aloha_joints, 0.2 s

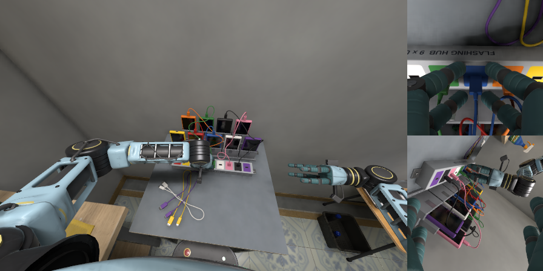R joints -1 54 0 80 132 -92 -134, 410 -310 150, 9 97 -21, -58 22 78, 112, tips 19 -66 131, 19 66 131, -19 66 131, -19 -66 131. L joints 62 30 -88 109 42 -84 -8, 454 53 60, 37 0 -93, -1 100 0, 19, tips 19 18 131, 19 -17 131, -19 -16 131, -19 15 130. Torso joints 743. Base. Camera 130 8 621, 66 9 -75, 13 -99 0
[1.086, 0.519, -1.534, 1.909, 0.733, -1.458, -0.134, 0.17, 0.019, 0.018, 0.131, 0.019, -0.017, 0.131, -0.019, -0.016, 0.131, -0.019, 0.015, 0.130, -0.017, 0.936, 0.006, 1.393, 2.303, -1.600, -2.339, 1.00, 0.019, -0.066, 0.131, 0.019, 0.066, 0.131, -0.019, 0.066, 0.131, -0.019, -0.066, 0.131, 0.743, 0.000, 0.000, 0.000]

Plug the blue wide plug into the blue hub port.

[1.088, 0.521, -1.531, 1.917, 0.737, -1.463, -0.132, 0.18, 0.019, 0.018, 0.131, 0.019, -0.018, 0.131, -0.019, -0.021, 0.131, -0.019, 0.024, 0.132, -0.026, 0.938, 0.012, 1.400, 2.305, -1.598, -2.340, 1.00, 0.019, -0.066, 0.131, 0.019, 0.066, 0.131, -0.019, 0.066, 0.131, -0.019, -0.066, 0.131, 0.743, 0.000, 0.000, 0.000]
